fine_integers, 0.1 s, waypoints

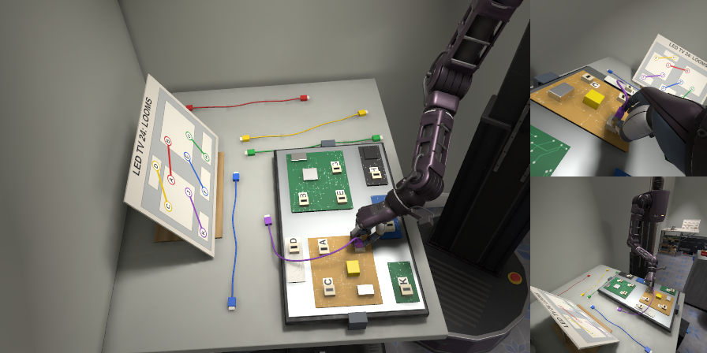R 450 -233 71, 31 1 -95, 55 -82 17, 0, tips 16 42 98, 11 65 104, 5 38 52, -9 36 47, -18 35 43. Base. Camera 1019 -71 1040, -50 -38 -78, -55 83 -6
45041,-23336,7077,28844,9165,4609,0,1557,4218,9818,1142,6492,10429,506,3796,5235,-896,3590,4694,-1826,3543,4301,0,0,0

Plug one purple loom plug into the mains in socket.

45070,-23620,6753,28662,9192,4565,0,1703,5959,8777,1997,1928,8619,504,3796,5212,-910,3606,4667,-1792,3462,4299,-9,-99,9
